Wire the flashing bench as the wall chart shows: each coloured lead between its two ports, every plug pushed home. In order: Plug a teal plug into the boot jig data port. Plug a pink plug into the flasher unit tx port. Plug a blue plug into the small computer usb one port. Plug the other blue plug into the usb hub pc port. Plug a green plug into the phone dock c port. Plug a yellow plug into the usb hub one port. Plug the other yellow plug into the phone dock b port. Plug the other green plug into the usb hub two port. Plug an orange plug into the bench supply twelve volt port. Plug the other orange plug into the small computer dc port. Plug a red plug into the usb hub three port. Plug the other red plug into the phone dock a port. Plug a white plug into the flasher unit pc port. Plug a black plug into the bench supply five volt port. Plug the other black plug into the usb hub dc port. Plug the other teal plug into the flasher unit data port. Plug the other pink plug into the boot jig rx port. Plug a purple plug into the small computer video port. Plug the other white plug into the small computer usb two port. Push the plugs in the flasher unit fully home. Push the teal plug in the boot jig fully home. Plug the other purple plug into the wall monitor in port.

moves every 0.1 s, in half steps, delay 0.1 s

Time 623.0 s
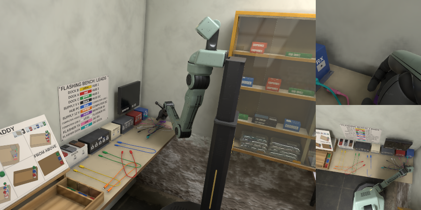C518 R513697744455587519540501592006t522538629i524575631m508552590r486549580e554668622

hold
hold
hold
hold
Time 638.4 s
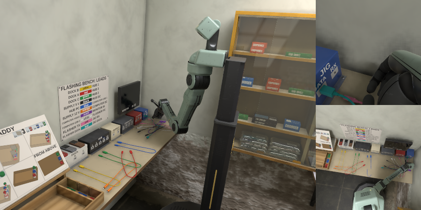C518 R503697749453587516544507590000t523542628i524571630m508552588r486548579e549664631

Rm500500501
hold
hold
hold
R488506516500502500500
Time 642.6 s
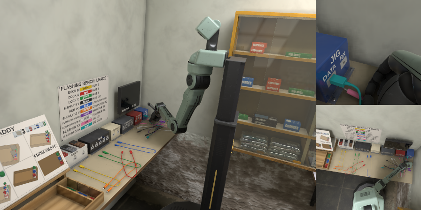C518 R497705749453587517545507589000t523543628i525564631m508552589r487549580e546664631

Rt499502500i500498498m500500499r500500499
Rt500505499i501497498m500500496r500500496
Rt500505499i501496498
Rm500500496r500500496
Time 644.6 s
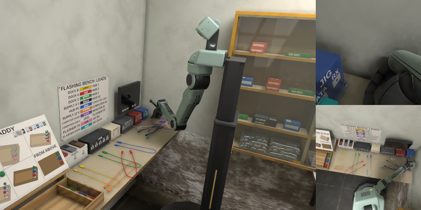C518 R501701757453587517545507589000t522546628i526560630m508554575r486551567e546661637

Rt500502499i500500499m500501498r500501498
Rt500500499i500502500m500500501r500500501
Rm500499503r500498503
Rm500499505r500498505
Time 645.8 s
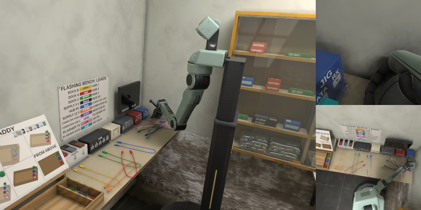C518 R501701757453587517545507589000t522546628i526562630m508553578r486551569e546661637

Rm500499504r500499504
Rt501504498i500496497
Rt502508497i501493496m500500499r500500499
Rt501507497m500500497r500501497
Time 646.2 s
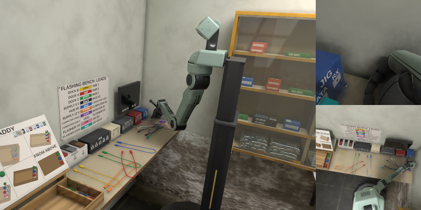C518 R501701757453587517545507589000t522546628i526562630m508553581r487550572e546661637

Rt500501499i500498499m500500497
Rt500499500i499500500m500501497r500501498
Ri499501500m500501500r500500501
Rm500500502r500499502
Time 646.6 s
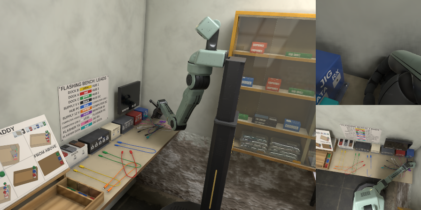C518 R501701757453587517545507589000t522546627i526561630m508553578r487551569e546661637

Rm500499504r500498503
Rt500502499i500497499m500499504r500499503
Rt501506498i501494497m500500501r500500501
Rt501507497i501493496m500501497r500501498
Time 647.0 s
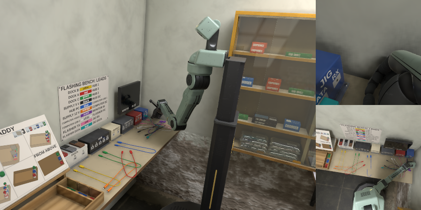C518 R501701757453587517545507589000t522546627i526562630m508553581r487550572e546661637

Rt500502499i500498499m500500496r500501497
Rt500499500i499500500m500500497r500501497
Rm500500501r500500499
Rm500500502r500499502
Rm500500503r500499503
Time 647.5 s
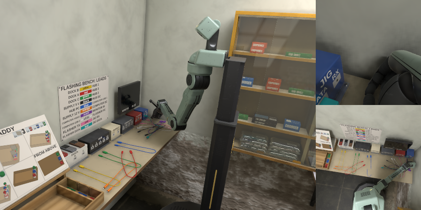C518 R501701757453587517545507589000t522546628i525562630m508553578r486551569e546661637

Rt500501500m500500503r500499503
Rt501505498i501496498m500500502
Rt502508497i502493496m500500499r500500499
Rt501505498i501496498m500500496r500501497
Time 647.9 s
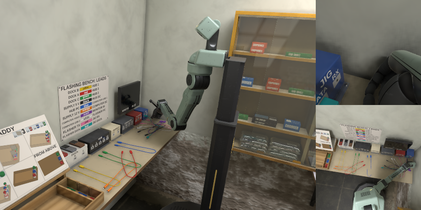C518 R501701757453587517545507589000t522546627i525562630m508553581r487550572e546661637

Rt500499500i499500500
Rt500499500i499500500
Rm500500502r500500501
Rm500500503r500499502
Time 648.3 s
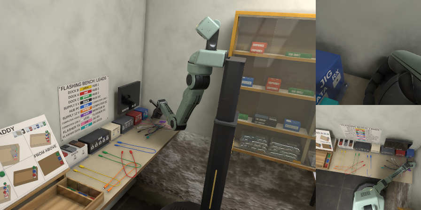C518 R501701757453587517545507589000t522546628i525562630m508553578r487551570e546661637

Rm500500503r500499502
Rm500500502r500499502
Rt500501500
Rm500500501r500500501
Rm500500501
hold
Rt501502500i500498500
hold
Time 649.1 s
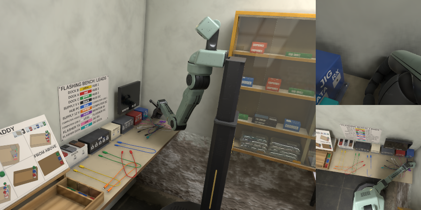C518 R501701757453587517545507589000t522546628i525562631m508553582r487550573e546661637

Ri500498499
hold
hold
hold
hold
hold
hold
hold
hold
hold
hold
Rt500501499i500499499
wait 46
R499496498
R496478493t501500500i500501500m500500501r500500501
R493462483501500498500t500494501i499509500m500500503r500499504
R495468464503498491500t500488501i498517500m500500506r500499506
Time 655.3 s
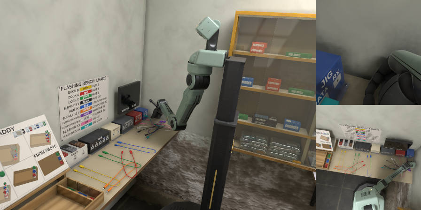C518 R500699756453587517545507589000t522546628i525562630m508553582r487550573e546661637

R499486448504496484500t500486502i498517500m500500506r500499506
R495504454502496487500t500490502m500499504
R491514469t500496500m500500502
R492512486t500499499
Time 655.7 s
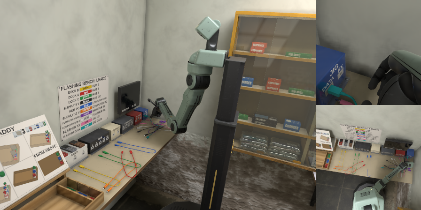C518 R500695747460590519544500590015t522532630i523580630m508552589r487548580e546664630

hold
hold
hold
hold
hold
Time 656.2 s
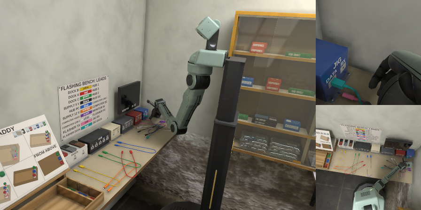C518 R499696745460590519543500590016t522532629i523581630m508552590r487548580e546665628

R483508505
R467518510
R473524508
R490526503
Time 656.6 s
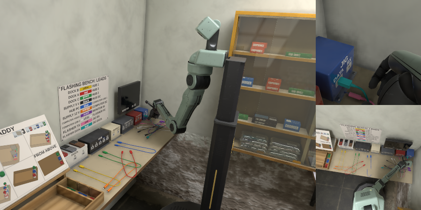C518 R495699747460590518543501590016t522532629i523581630m508552590r487548580e545664630

R501522502
R505518503
R504512507
R504510507
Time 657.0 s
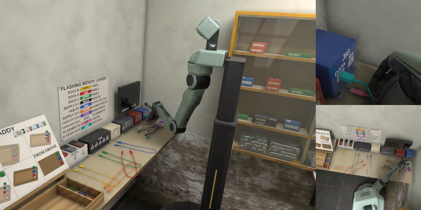C518 R495704747460590519543500590016t522532629i523581630m508552590r487548580e544664630

R504512507
R504514505
R501508502
hold
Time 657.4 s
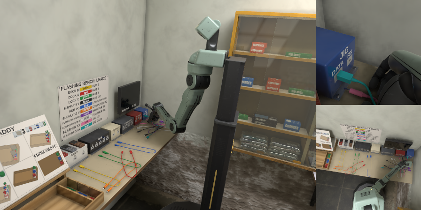C518 R496706749460590519543500590016t523531628i523581630m508552590r487548580e544663631

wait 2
Rt499499500
Rt499503500i500497500
Rt499505500i500496500
Ri500496501
Ri501496500
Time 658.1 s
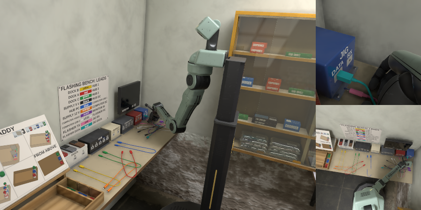C518 R495706749460590519543500590013t523533628i523579630m508552590r487548580e544663631

Ri501495500
Rt500502500i501495500
Ri500496500
Rt500503501i500495501
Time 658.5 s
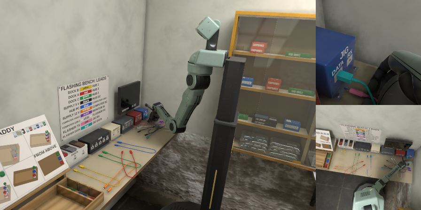C518 R495706749460590519543500590007t522536628i524573630m508552590r487548580e544663631

Rt499503501
Ri500495500
Rt500504500i501495500
Ri501495500
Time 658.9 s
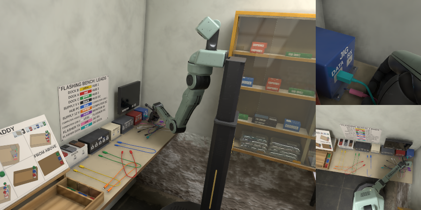C518 R495706749460590519543500590002t523540629i524568631m508552590r487548580e544663631

Rt500504500i501495499
Rt499504500i500495499
Rt499504500i500495499
Rt499501500i500498499r500500499
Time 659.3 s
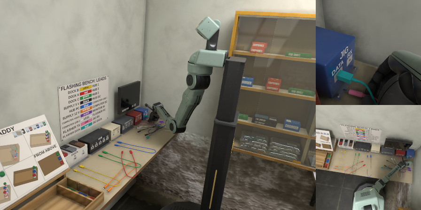C518 R495706749460590519543500590000t523543628i525563631m508552590r487548580e544663631

Rt500504498i501496497m500500497r500500497
Rm500499496r500500496
Rr500500496
Ri501496498m500500496r500500496
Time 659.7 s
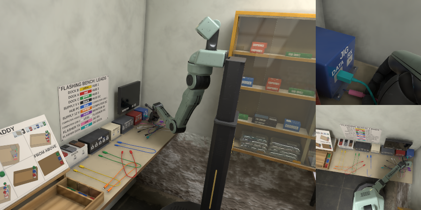C518 R495706749460590519543500590000t523544628i525562631m508552587r487548577e544663631

Rm500500496
Rr500501497
Rm500501497
hold
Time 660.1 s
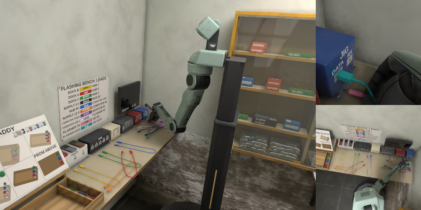C518 R495706749460590519543500590000t523544628i526562631m508552582r487549573e544663631

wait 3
R500500500
R502498501
R510496512r500501499
R517496522t499503499m500500499
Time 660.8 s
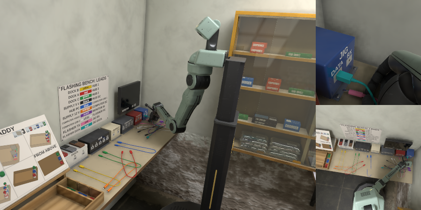C518 R496706749460590519543500590000t523544628i526562631m508553581r487549572e544663631

R523498527t499502499i500497498
R523498527m500500501r500500501
R517500522
R513500515
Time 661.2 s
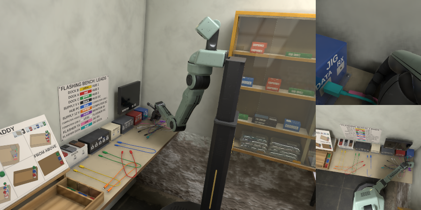C518 R500705755460590518543501590000t523543628i525562631m508553581r487550572e545662635

R508504506
hold
R500502500
hold
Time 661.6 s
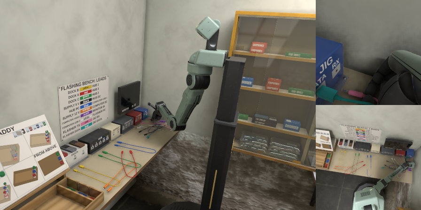C518 R501706756460590519543500590000t523543628i525562631m508553581r487550572e545661636

hold
hold
hold
hold
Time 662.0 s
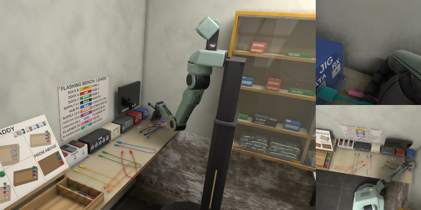C518 R501706756460590519543500590000t523543628i525562631m508553581r487550572e545661636

hold
hold
Rt500501500i500500499m500500502r500499502
Rt499496501i499507500m500499504r500499504
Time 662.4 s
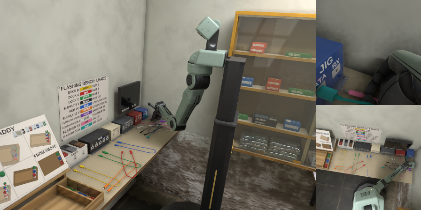C518 R501706756460590519543500590000t523543628i525562631m508553581r487550572e545661636

Rt499492502i498514500m500499505r500499506
Rt499491501i498514500m500499505r500499506
Rt500492501
Rt500493500m499500503
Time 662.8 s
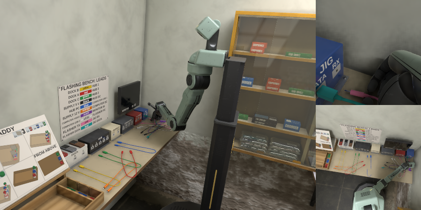C518 R501706756460590519543500590006t522538628i524574630m508552587r487548579e545661636

Ri499505501m499501502
Rt499496501
Ri499505501
R500500500i499506501
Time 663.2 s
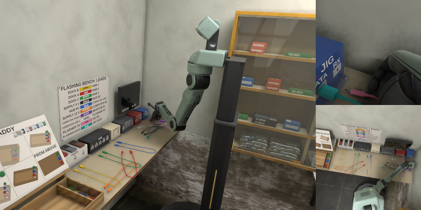C518 R501706756460590519543500590012t523533628i524576630m508552589r487548580e545661636

hold
R499500498t499498501
Ri500501500
R499502498t500502499i500497499m500500499r500500499
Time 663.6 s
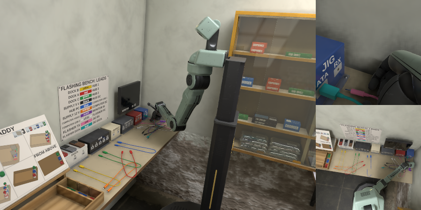C518 R501705756460590519543500590015t522532629i523579631m508553590r487548580e545661636

R499502496t500504498i501494498m500500496r500500496
R498502494t500505498i501494498
R499494496t500500501i500502501m501500500r500500499
R499482496t500499502m500500503r500500503
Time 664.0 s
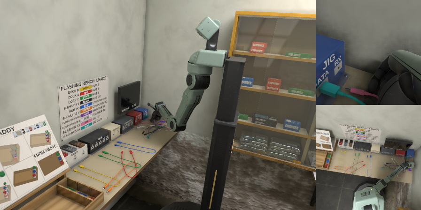C518 R501706755461590519543500590008t522536627i524574629m508552586r487548576e545662635

R492482486
R483490470
R480496460m500500501
R479498458
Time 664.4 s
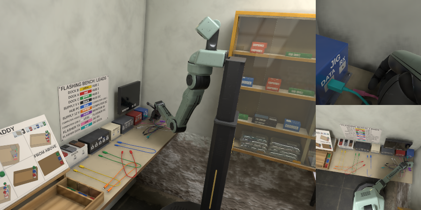C518 R498703750460590519543500590012t522535629i524578631m508552589r487548580e545663633

R486490473
R495478489
R504470499
R510468499
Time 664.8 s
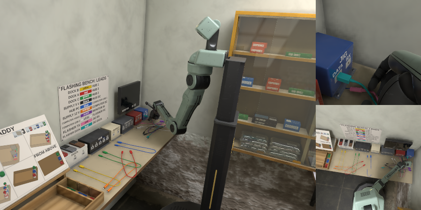C518 R496700745461590519543500590012t522535629i524578631m508552590r487548580e545665628

R508476500
hold
R500500500
hold
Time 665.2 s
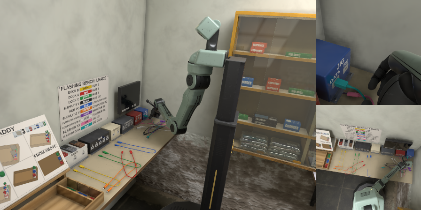C518 R498696745460590519543500590012t522535629i524578631m508552590r487548580e546664629

hold
hold
hold
hold
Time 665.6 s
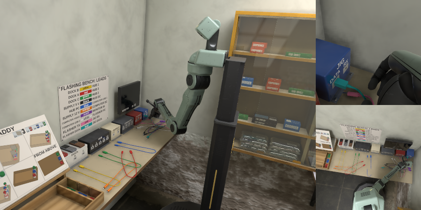C518 R498696745460590519543500590012t522535629i524578631m508552590r487548580e546664629

hold
hold
hold
hold
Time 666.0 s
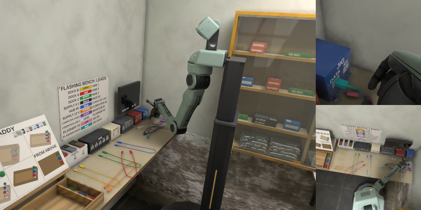C518 R498696745460590519543500590012t522535629i524578631m508552590r487548580e546664629

hold
hold
hold
hold
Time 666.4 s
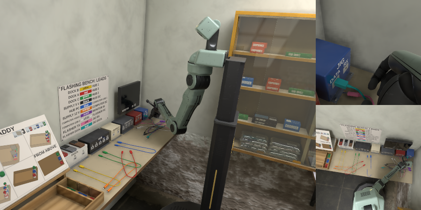C518 R498696745460590519543500590012t522535629i524578631m508552590r487548580e546664629

hold
hold
hold
hold
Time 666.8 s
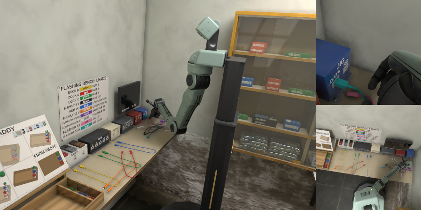C518 R498696745460590519543500590012t522535629i524578631m508552590r487548580e546664629

hold
hold
hold
hold
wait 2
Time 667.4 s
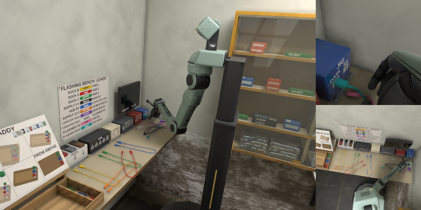C518 R498696745460590519543500590012t522535629i524578631m508552590r487548580e546664629

hold
hold
hold
hold
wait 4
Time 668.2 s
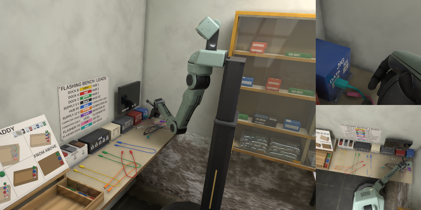C518 R498696745460590519543500590012t522535629i524578631m508552590r487548580e546664629

hold
hold
hold
hold
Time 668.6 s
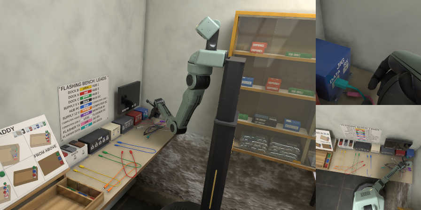C518 R498696745460590519543500590012t522535629i524578631m508552590r487548580e546664629

hold
hold
hold
hold
